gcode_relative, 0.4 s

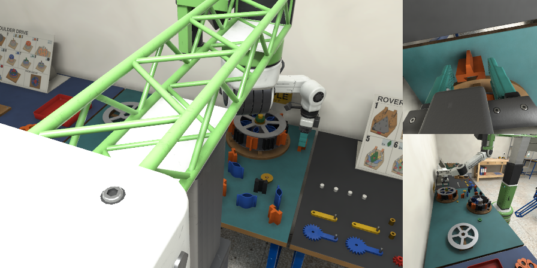R 827 -125 53, 0 0 -100, -100 -4 0, 59. Base. Camera -443 -203 984, 73 31 -60, 39 -92 0

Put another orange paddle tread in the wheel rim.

G91 G1 X0.2 Y-0.1 Z-8.2 A0.0 B0.1 C0.0 S33.0
